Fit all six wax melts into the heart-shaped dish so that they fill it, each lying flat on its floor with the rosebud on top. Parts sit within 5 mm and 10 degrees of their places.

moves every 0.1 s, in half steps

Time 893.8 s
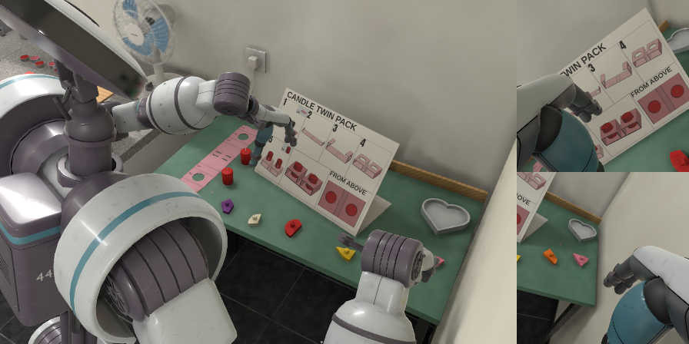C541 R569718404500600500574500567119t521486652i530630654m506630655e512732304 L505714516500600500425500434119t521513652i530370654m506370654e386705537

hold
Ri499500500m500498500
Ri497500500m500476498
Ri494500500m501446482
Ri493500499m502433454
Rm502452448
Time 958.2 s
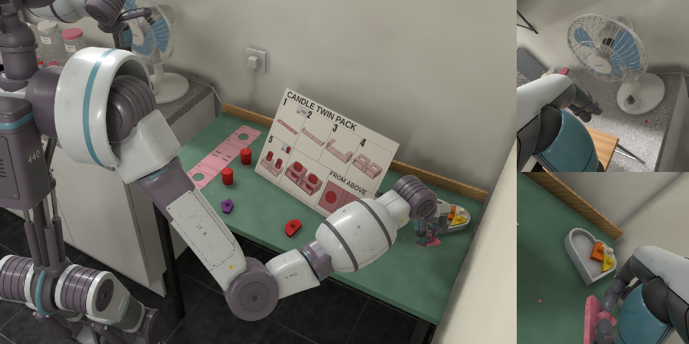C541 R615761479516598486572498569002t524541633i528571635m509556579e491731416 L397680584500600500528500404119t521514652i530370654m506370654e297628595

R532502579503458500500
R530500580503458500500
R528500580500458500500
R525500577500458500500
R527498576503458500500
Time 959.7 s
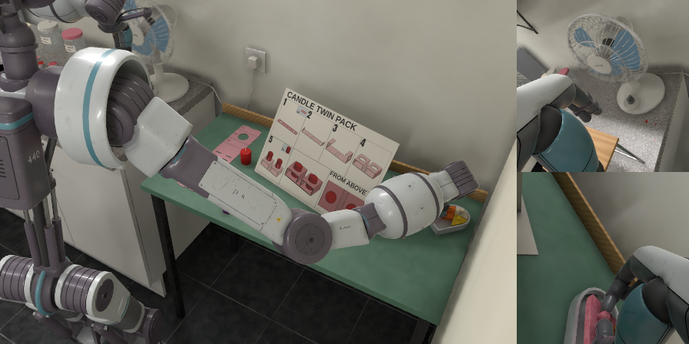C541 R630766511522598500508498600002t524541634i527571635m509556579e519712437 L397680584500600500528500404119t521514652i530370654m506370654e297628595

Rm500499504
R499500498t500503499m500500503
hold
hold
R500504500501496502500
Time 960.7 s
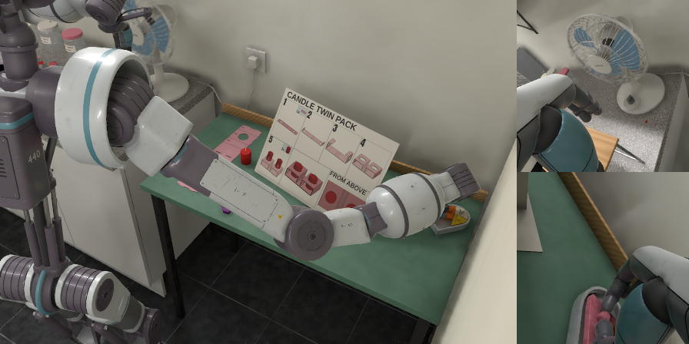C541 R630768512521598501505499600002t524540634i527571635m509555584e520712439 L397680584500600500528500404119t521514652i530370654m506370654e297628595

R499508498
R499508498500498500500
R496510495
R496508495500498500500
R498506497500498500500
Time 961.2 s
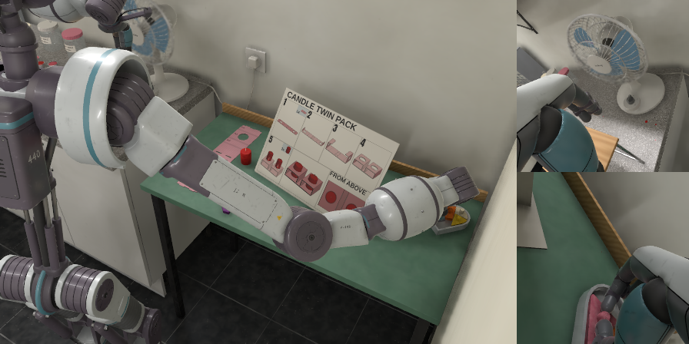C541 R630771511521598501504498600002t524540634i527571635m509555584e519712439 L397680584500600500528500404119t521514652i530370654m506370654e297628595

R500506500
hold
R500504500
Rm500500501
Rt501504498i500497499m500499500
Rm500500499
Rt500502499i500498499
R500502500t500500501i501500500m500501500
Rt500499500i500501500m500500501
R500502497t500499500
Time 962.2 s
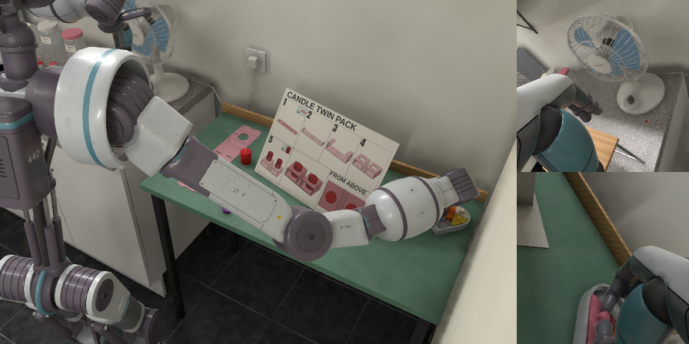C541 R629771511521598501503498600003t524540634i527572635m509555584e520712439 L397680584500600500528500404119t521514652i530370654m506370654e297628595

Rt500499500i499501500
Rt500498500i500502500
Rt500494500i499506500
Ri499508500m500500504
Ri499508501m500499506
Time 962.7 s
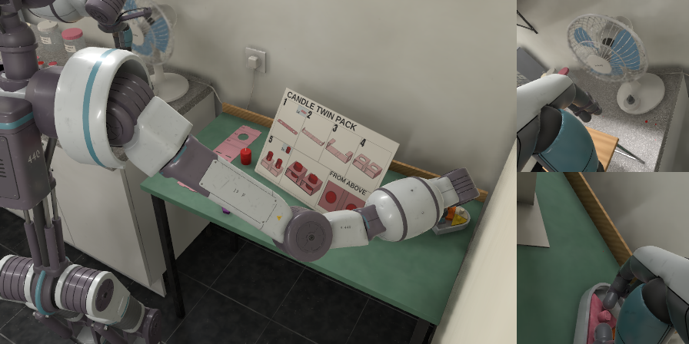C541 R629771510521598501503498600011t524534633i526578634m509555586e519712439 L397680584500600500528500404119t521514652i530370654m506370654e297628595

R500498500i499506501m500500507
R500488500t501502500i500501501m500500505
R497474500t500502499i500498500
R487456493500496500500t501504498i501495498m500500498
R472450481500490500500t501504498i501494498m500499496
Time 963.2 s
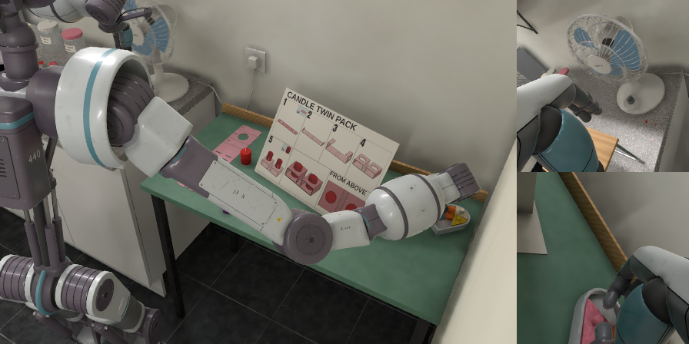C541 R628766510521598501502498600009t524537632i526578634m509554591e519712437 L398680585500600500528500404119t521514652i530370654m506370654e297628595

R447458462500482500500t500501501i500500501m500500501
R428472447500476500500t500500501i500500501m500500502
R416488432500470500500i499503501m500501503
R414494423500466500500
R413500418500462500500
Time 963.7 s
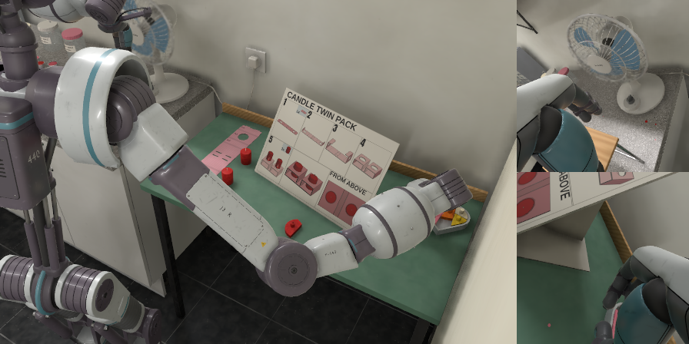C541 R612760497522597506482498598009t525537633i526579635m509555592e510716419 L397680584500600500528500404119t521514652i530370654m506370654e297628595

R412498421500460500500
R411496423502460499500
R409494427502460499500
R402496434502460499500
R397498446502460499500
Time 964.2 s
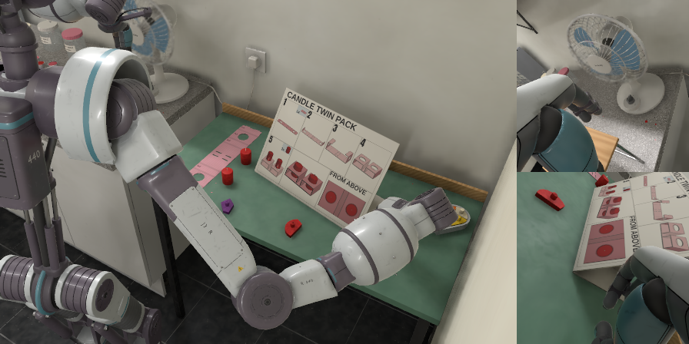C541 R586759478522596516447498585009t525537633i526579635m509555592e496719401 L397680584500600500528500404119t521514652i530370654m506370654e297628595

R389500460502462499500
R387502472502462499500
R386504488503464500500
R386508504503464500500
R388510522503464500500
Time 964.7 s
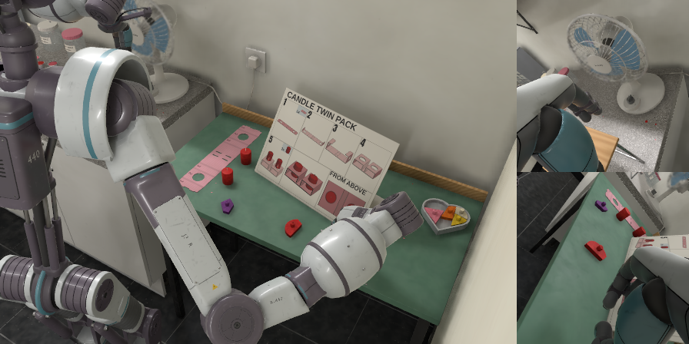C541 R558759475519595524424499565009t525537633i526579635m509555593e481722389 L397680584500600500528500404119t521514652i530370654m506370654e297628595

R392512537503464500500e467514493
R400510554502464503500e484514505
R407508566502462503500e505504509
R416502574500462503500e536476497
R425496577500464503500e548472503
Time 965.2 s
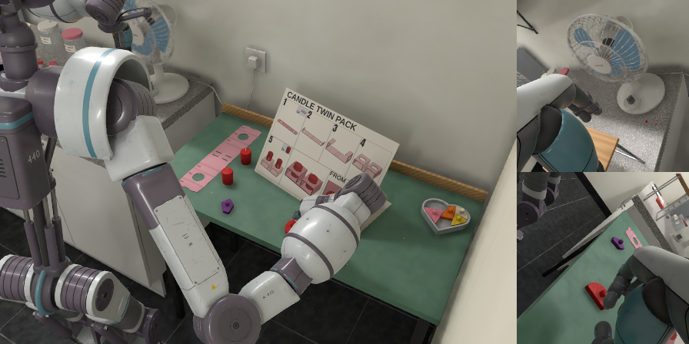C541 R536761488511595529409498541009t525537633i526579635m509555593e479722388 L397680584500600500528500404119t521514652i530370654m506370654e297628595

R438496570500470503500e544484514
R450496560502478503500
R463498544501486502500
R474498531501492502500
R487500516
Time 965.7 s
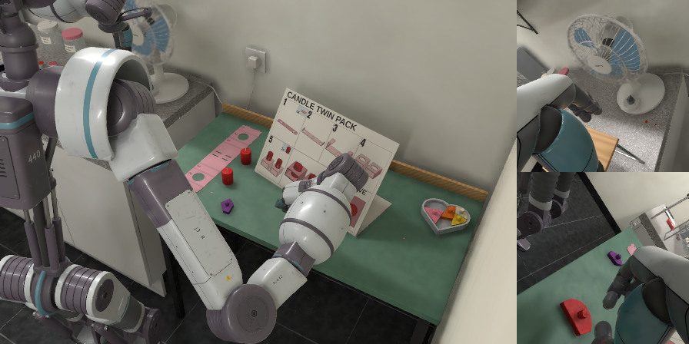C541 R524760501506595530403498525009t525537633i526579635m509555593e486721392 L397680585500600500528500404119t521514652i530370654m506370654e297628595

R495500507
hold
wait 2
R494512502
R490522503
R485534504
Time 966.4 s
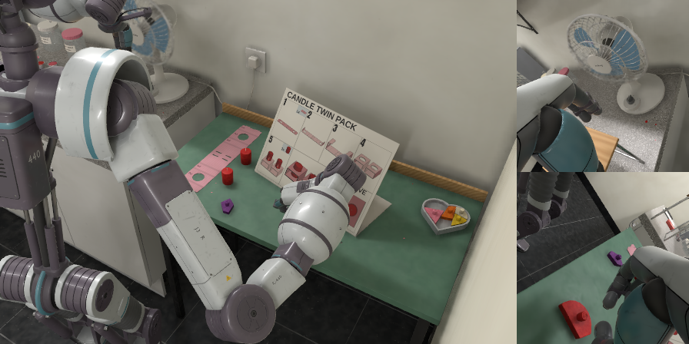C541 R523762502505595530403497525009t525537633i526579635m509555593e485722393 L397680584500600500528500404119t521514652i530370654m506370654e297628595

R485538507
R487542506
R491538502
R496534501
R498528501
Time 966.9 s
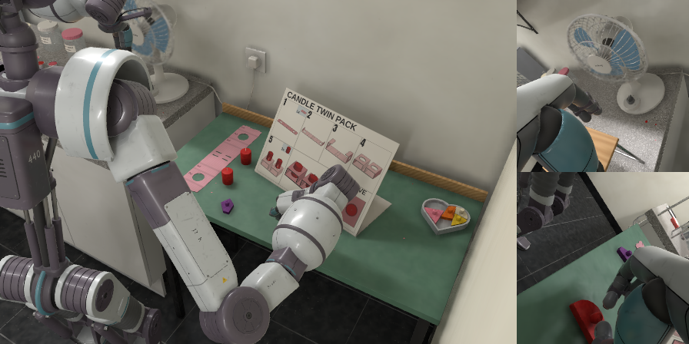C541 R520771503505595530403497525009t525537633i526579635m509555593e482724393 L397680584500600500528500404119t521514652i530370654m506370654e297628595

R500520500
R500514500
hold
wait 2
Ri500501501
hold
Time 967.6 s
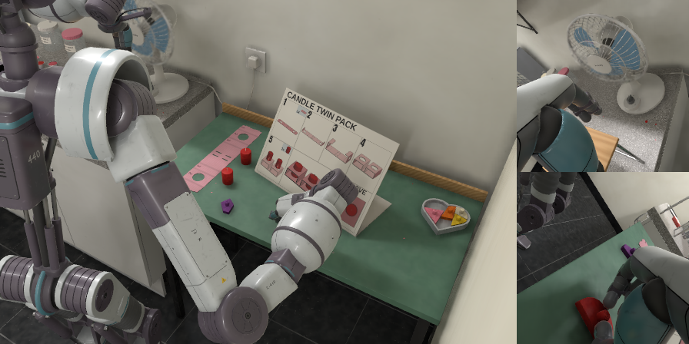C541 R520774503505595530403497525009t525537633i526579634m509555593e482725393 L397680584500600500528500404119t521514652i530370654m506370654e297628595

Rt499504500i500498501
Rt499505501i500496501
hold
Rt500498500i500496501
Ri500496501
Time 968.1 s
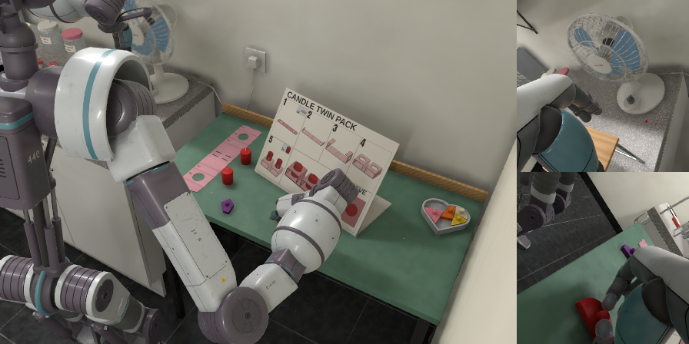C541 R520774503505595530403497525004t524540634i527575635m509555593e482725393 L397680584500600500528500404119t521514652i530370654m506370654e297628595

Ri501496501
Ri500496501
Ri500496501
Rt501503500i499500500
Rt501506498i500500499m500499497
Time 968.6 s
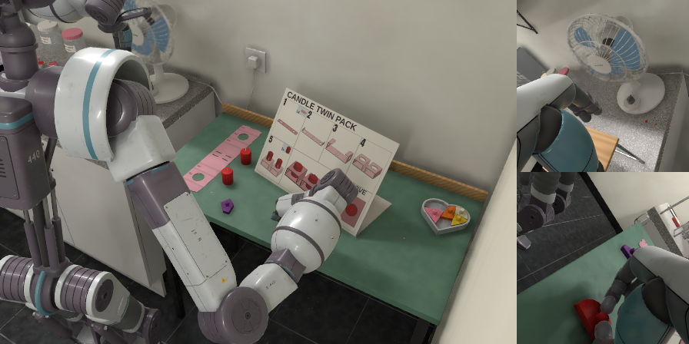C541 R520774503505595530403497525004t524538633i527570635m509555593e482725393 L397680584500600500528500404119t521514652i530370654m506370654e297628595

Rt501507498i500498499m500499496
hold
Rm500500496
Rm500500496
Rm500500496
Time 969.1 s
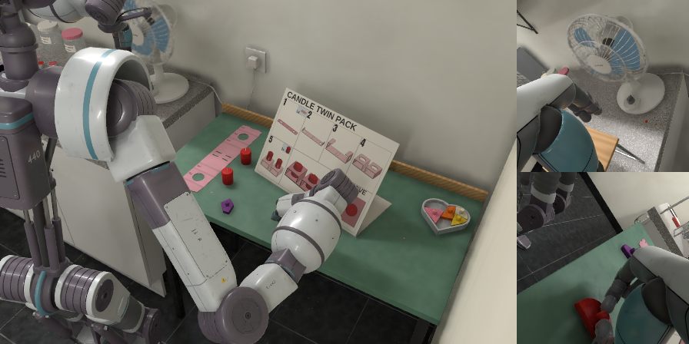C541 R520774503505595530403497525001t524540633i527570634m509554586e482725393 L397680584500600500528500404119t521514652i530370654m506370654e297628595

Rm500500496
hold
Rm500500496
hold
hold
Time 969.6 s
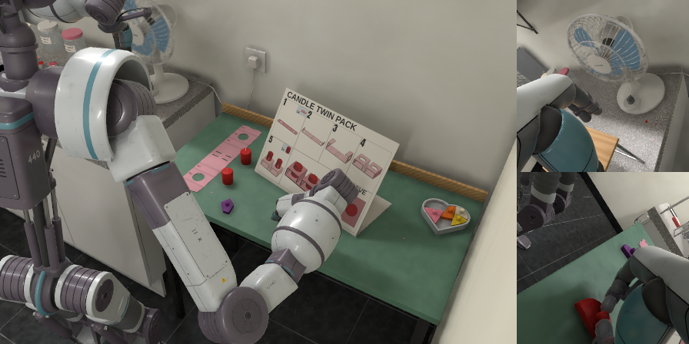C541 R520774503505595530403497525001t524540633i527570634m509554581e482724393 L397680584500600500528500404119t521514652i530370654m506370654e297628595

R500494500m500501498
R500482500500502500500
R503464495500508500500m500502499
R507452487500514500500t500502499i500498499m500501500
R518450468502518499500i500499499m500500503
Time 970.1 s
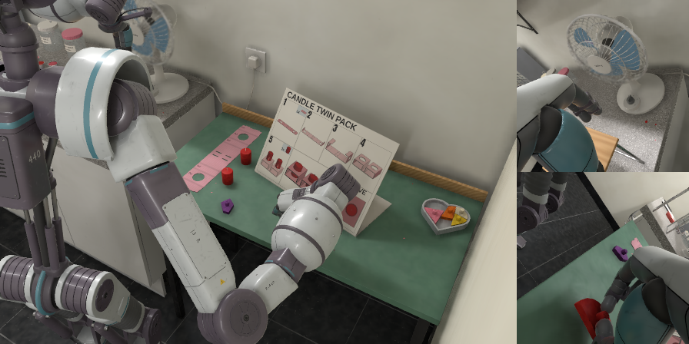C541 R521767501507595530405497531002t524540633i527571635m509556579e481723391 L398680585500600500528500404119t521514652i530370654m506370654e297628595

R528456452502522499500m500499504
R554472439500530500500i500498499m500499504e468496472
R577488437500534500500
R597500442501536502500
R604504448500536500500
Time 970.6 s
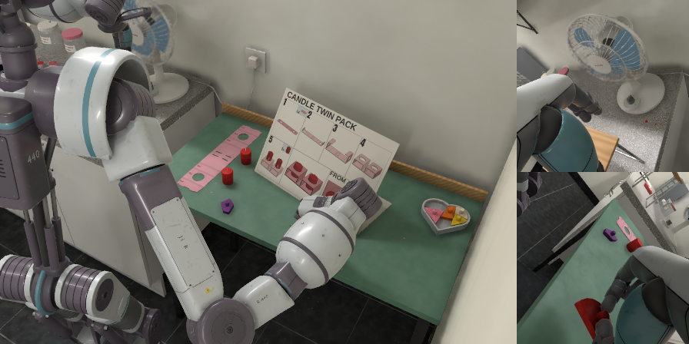C541 R539762487514595528416496555002t524540633i527571635m509555583e476722386 L397680584500600500528500404119t521514652i530370654m506370654e297628595

R609502457500534500500t500503499i500497498m500500499
R611498463499534498500i501496498m500500498
R613498469499534498500t500504499m500501497
R614498474499536498500i501496498m500501497
R614498484499536498500
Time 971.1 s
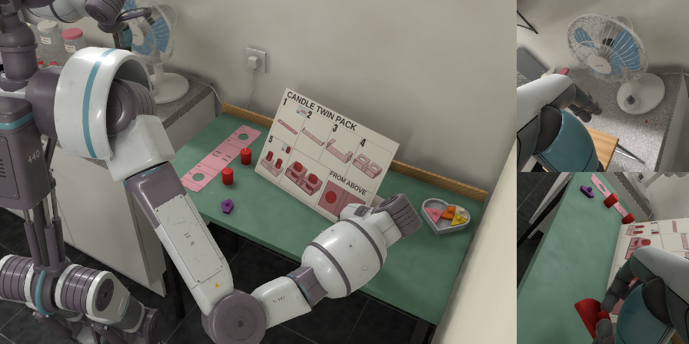C541 R564762479520595523434496575002t524541633i527571635m509556581e482721389 L397680584500600500528500404119t521514652i530370654m506370654e297628595

R615498494499538498500t501505498i501495498m500500498
R615498511500538497500
R613500523500536497500
R606500544499530496500
R601500560498524497500
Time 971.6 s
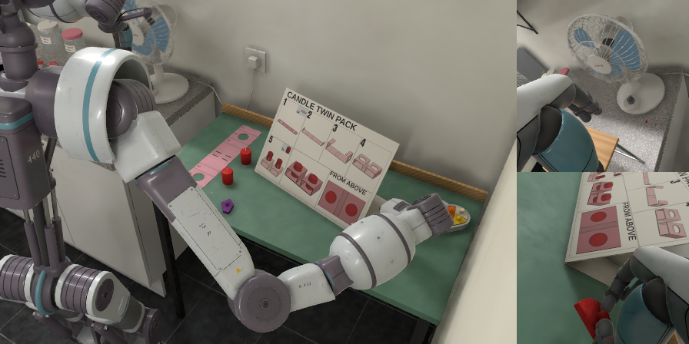C541 R595762483526595515461496592002t524541633i528570635m509556579e495719399 L397680584500600500528500404119t521514652i530370654m506370654e297628595

R594500574499524498500e561494574
R588500583500528497500
R583500590500532497500
R581498594499530496500
R581498589500524497500
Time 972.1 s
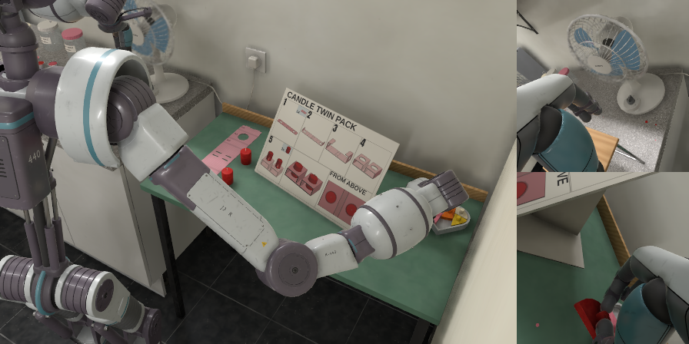C541 R616762503529595508483497599002t524541633i528570635m509556579e510716418 L397680584500600500528500404119t521514652i530370654m506370654e297628595

R580500585500518497500
R576500577
R567500569500502497500
R552506550500496497500
R536514536500494497500
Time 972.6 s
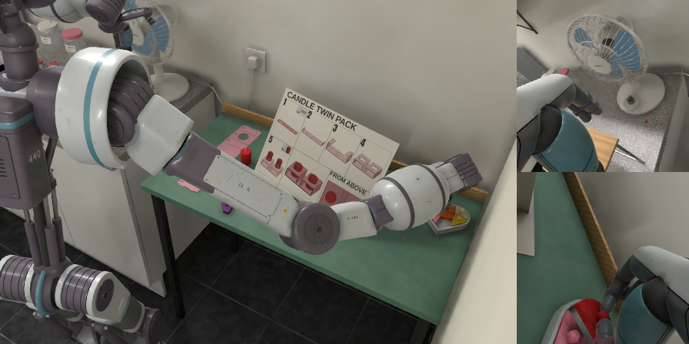C541 R632762518529595506488497599002t524541633i528570635m509556579e523708439 L398680585500600500528500404119t521514652i530370654m506370654e297628595

R518522519
R506524508
R500516500
Rt501503499i500497499
Rt501502500i500498500m500500502
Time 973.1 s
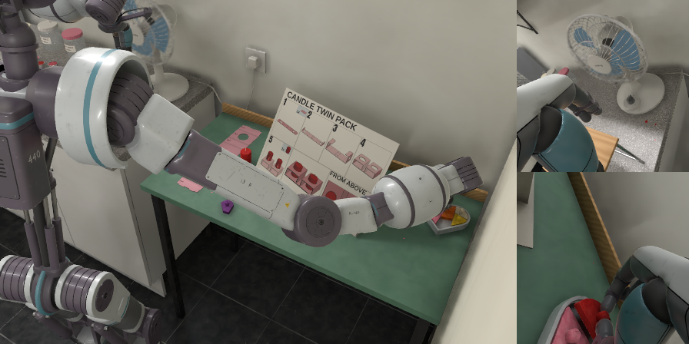C541 R634766520530595507487497599002t524541633i527571635m509556579e525707444 L397680584500600500528500404119t521514652i530370654m506370654e297628595

R500500500i500498499m500499504
Rm500499504
R500502500500498500500m500499503
R498504501500494500500
R500508503500494500500
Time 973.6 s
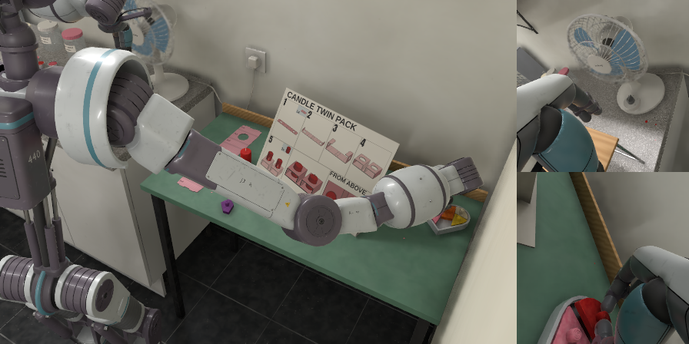C541 R634767520530595508484497599002t524540634i527571635m509554583e525707445 L397680584500600500528500404119t521514652i530370654m506370654e297628595

R500508503
R500508500m500500501
R500508500
R500508500
R500508500
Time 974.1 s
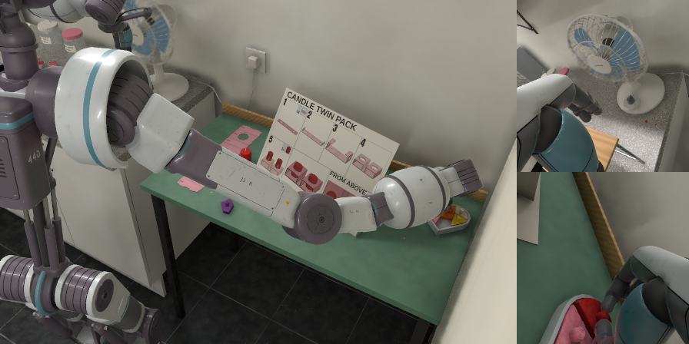C541 R634769520530595508484497599002t524540634i527570635m509554584e525706446 L397680584500600500528500404119t521514652i530370654m506370654e297628595

R500510500
R501512502500502500500
R501512502
R500508500
R500506500t500503499
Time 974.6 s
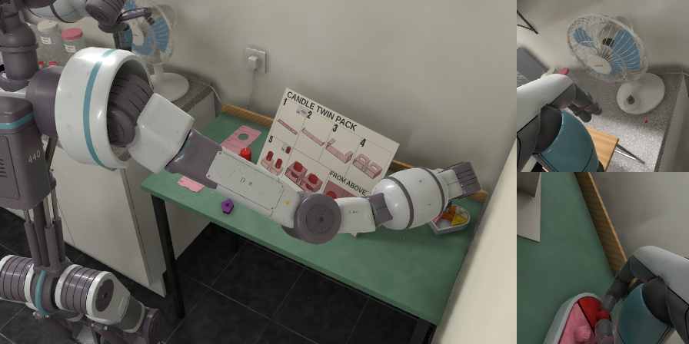C541 R634771520530595508484497599002t524540634i527571635m509554584e525707447 L397680584500600500528500404119t521514652i530370654m506370654e297628595

hold
Rt500504499i500497499m500501499
Rm500501498
Rt501505498i501496498m500501497
R500504500t501504499i501497499
Rt500501500i500499500m500500501
R500502500t500499500i500501500
hold
R500502497t500499500i500501500
Rt500498500i500501500
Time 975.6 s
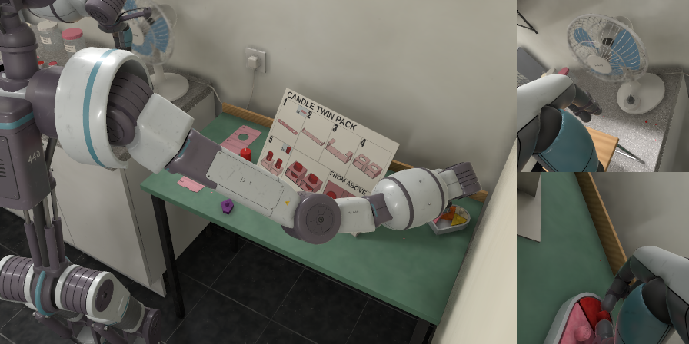C541 R634771520530595508484497599003t524539633i527572635m509555583e525707447 L397680584500600500528500404119t521514652i530370654m506370654e297628595

Rt500496500i499503500
R500502500t500494500i498508500m500499503
Ri499509500m500499506
Ri499508501m500500507
R500494500t501500500i500503501m500500507
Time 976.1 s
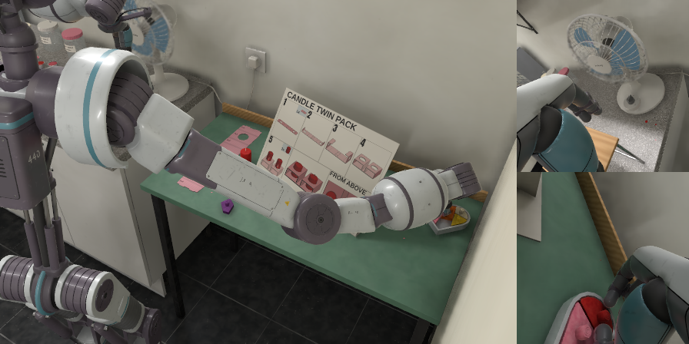C541 R634771520530595508484497599013t524534633i526581635m509554589e525707446 L397680584500600500528500404119t521514652i530370654m506370654e297628595

R500480500t501500500
R496462495500504500500t500502499i500497499m499500500
R486448486500510500500t500504499i500495498m500499496
R467454468500516500500t500501500i500499500m500500501e465532436
R445472444500522500500m500500502e439554416
